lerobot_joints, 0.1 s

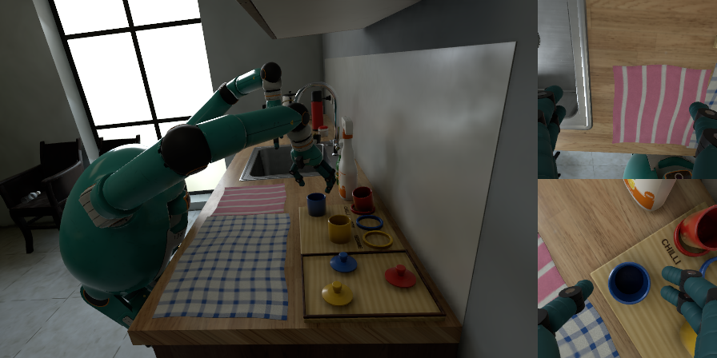R joints 141 55 -98 81 121 -66 81, 604 -44 110, 19 32 -93, 87 -50 1, 71, tips 0 -45 145, 12 43 147, -12 43 147. L joints 152 72 -96 92 -57 100 -39, 489 201 194, 0 0 -100, 0 -100 0, 126, tips 0 75 145, 12 -74 147, -12 -74 147. Torso joints 379. Base. Camera 563 -848 456, -11 92 -37, 99 7 -11
{"right_j1.pos": 140.8, "right_j2.pos": 55.0, "right_j3.pos": -98.2, "right_j4.pos": 81.3, "right_j5.pos": 120.9, "right_j6.pos": -66.4, "right_j7.pos": 81.1, "right_grip.pos": 56, "right_thumb_x.pos": 0.0, "right_thumb_y.pos": -44.7, "right_thumb_z.pos": 145.2, "right_index_x.pos": 11.5, "right_index_y.pos": 43.4, "right_index_z.pos": 146.8, "right_middle_x.pos": -11.5, "right_middle_y.pos": 43.4, "right_middle_z.pos": 146.9, "left_j1.pos": 152.0, "left_j2.pos": 71.7, "left_j3.pos": -96.4, "left_j4.pos": 91.9, "left_j5.pos": -57.1, "left_j6.pos": 100.3, "left_j7.pos": -38.7, "left_grip.pos": 100, "left_thumb_x.pos": 0.0, "left_thumb_y.pos": 75.1, "left_thumb_z.pos": 145.4, "left_index_x.pos": 11.5, "left_index_y.pos": -74.0, "left_index_z.pos": 146.6, "left_middle_x.pos": -11.5, "left_middle_y.pos": -74.0, "left_middle_z.pos": 146.6, "t1.pos": 379.1, "forward.pos": 0.0, "left.pos": 0.0, "turn_left.pos": 0.0}

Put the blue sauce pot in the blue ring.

{"right_j1.pos": 140.2, "right_j2.pos": 55.1, "right_j3.pos": -98.3, "right_j4.pos": 81.7, "right_j5.pos": 120.5, "right_j6.pos": -65.8, "right_j7.pos": 81.1, "right_grip.pos": 57, "right_thumb_x.pos": 0.0, "right_thumb_y.pos": -44.9, "right_thumb_z.pos": 145.2, "right_index_x.pos": 11.5, "right_index_y.pos": 43.6, "right_index_z.pos": 146.8, "right_middle_x.pos": -11.5, "right_middle_y.pos": 43.8, "right_middle_z.pos": 146.9, "left_j1.pos": 152.0, "left_j2.pos": 71.7, "left_j3.pos": -96.4, "left_j4.pos": 91.9, "left_j5.pos": -57.1, "left_j6.pos": 100.3, "left_j7.pos": -38.7, "left_grip.pos": 100, "left_thumb_x.pos": 0.0, "left_thumb_y.pos": 75.1, "left_thumb_z.pos": 145.4, "left_index_x.pos": 11.5, "left_index_y.pos": -74.0, "left_index_z.pos": 146.6, "left_middle_x.pos": -11.5, "left_middle_y.pos": -74.0, "left_middle_z.pos": 146.6, "t1.pos": 379.1, "forward.pos": 0.0, "left.pos": -0.1, "turn_left.pos": 0.0}
